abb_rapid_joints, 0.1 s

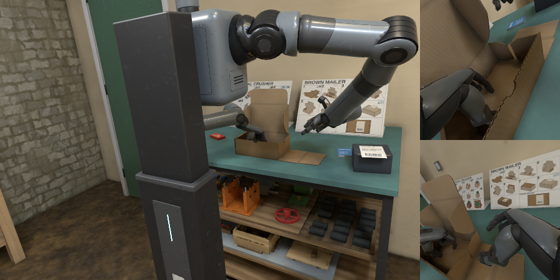R joints 29 82 -75 111 54 12 71, 497 -215 124, -1 78 -62, 100 3 2, 33, tips 17 12 123, 27 80 125, 6 44 75, -13 40 66. L joints 5 12 -40 97 6 -56 12, 492 16 19, 0 0 -100, -84 54 0, 27, tips 15 -15 123, 26 -73 124, 6 -44 68, -13 -41 60. Torso joints 760. Base. Camera -665 -506 482, 79 53 -30, 53 -84 -10
T_ROB_R: MoveAbsJ [28.9,81.9,-75.5,110.6,53.6,12.1,71.4], vmax, fine, tool0;
T_ROB_R: g_MoveTo 33.1;
T_ROB_R: Set_thumb [17.0,12.3,123.4];
T_ROB_R: Set_index [26.6,79.9,124.8];
T_ROB_R: Set_middle [5.6,43.9,74.9];
T_ROB_R: Set_ring [-13.1,40.3,66.4];
T_ROB_L: MoveAbsJ [4.8,12.4,-40.2,97.0,5.8,-56.1,11.5], vmax, fine, tool0;
T_ROB_L: g_MoveTo 27.0;
T_ROB_L: Set_thumb [15.3,-15.1,123.3];
T_ROB_L: Set_index [25.9,-73.0,124.2];
T_ROB_L: Set_middle [5.6,-44.2,68.1];
T_ROB_L: Set_ring [-13.3,-40.9,60.4];
Set_torso [759.7];
Set_base [0.0,0.0,0.0];

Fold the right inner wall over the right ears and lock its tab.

T_ROB_R: MoveAbsJ [28.9,80.4,-73.7,109.4,52.8,8.6,68.5], vmax, fine, tool0;
T_ROB_R: g_MoveTo 32.8;
T_ROB_R: Set_thumb [16.8,12.1,123.4];
T_ROB_R: Set_index [26.7,79.6,124.8];
T_ROB_R: Set_middle [5.6,44.0,74.9];
T_ROB_R: Set_ring [-13.4,40.9,65.8];
T_ROB_L: MoveAbsJ [4.4,12.3,-40.6,94.1,5.5,-53.7,11.4], vmax, fine, tool0;
T_ROB_L: g_MoveTo 11.9;
T_ROB_L: Set_thumb [17.3,-23.8,123.1];
T_ROB_L: Set_index [25.9,-70.4,124.1];
T_ROB_L: Set_middle [5.6,-44.1,66.9];
T_ROB_L: Set_ring [-13.5,-41.2,60.1];
Set_torso [758.5];
